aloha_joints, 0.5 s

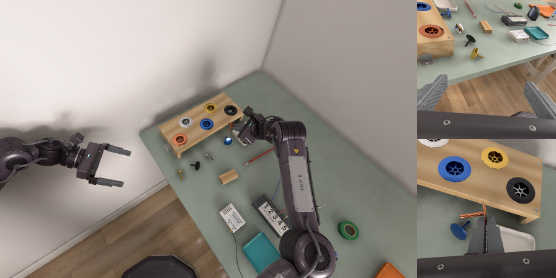R joints 99 56 -87 59 -62 22 -137, 700 -376 885, 55 42 -72, 77 -59 24, 2. L joints 76 47 -60 95 -62 35 -112, 515 30 921, -6 -88 -47, -98 -4 18, 110. Torso joints 516. Camera 259 -226 1544, 51 -4 -86, -2 -100 4
[1.328, 0.822, -1.047, 1.665, -1.089, 0.610, -1.949, 1.00, 1.719, 0.974, -1.525, 1.031, -1.085, 0.384, -2.387, 0.02, 0.516]

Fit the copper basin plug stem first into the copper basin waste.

[1.380, 0.727, -1.042, 1.660, -1.104, 0.488, -1.788, 0.85, 1.731, 1.040, -1.498, 1.097, -1.039, 0.512, -2.567, 0.00, 0.516]
